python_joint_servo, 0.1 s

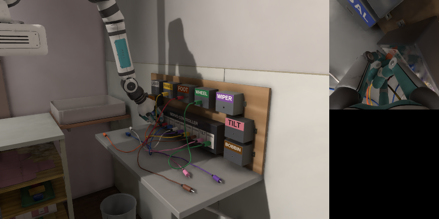R joints -20 74 93 31 -23 79, 659 162 68, 58 -1 -81, -2 -100 0, 14, tips 0 -8 144, -20 6 98, 7 17 149, -12 14 146, 10 4 129. Torso joints 970. Base. Camera 85 -833 415, 51 83 -24, 85 -53 -2
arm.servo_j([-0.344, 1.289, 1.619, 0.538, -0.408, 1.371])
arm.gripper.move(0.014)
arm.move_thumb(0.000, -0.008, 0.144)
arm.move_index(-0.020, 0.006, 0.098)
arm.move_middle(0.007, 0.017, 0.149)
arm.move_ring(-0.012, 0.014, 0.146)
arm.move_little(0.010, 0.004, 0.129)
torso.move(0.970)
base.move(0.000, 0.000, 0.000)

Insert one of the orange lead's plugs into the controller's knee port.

arm.servo_j([-0.339, 1.294, 1.593, 0.543, -0.401, 1.359])
arm.gripper.move(0.000)
arm.move_thumb(0.000, 0.002, 0.138)
arm.move_index(-0.020, 0.006, 0.099)
arm.move_middle(0.011, 0.009, 0.148)
arm.move_ring(-0.005, 0.007, 0.140)
arm.move_little(0.009, 0.004, 0.130)
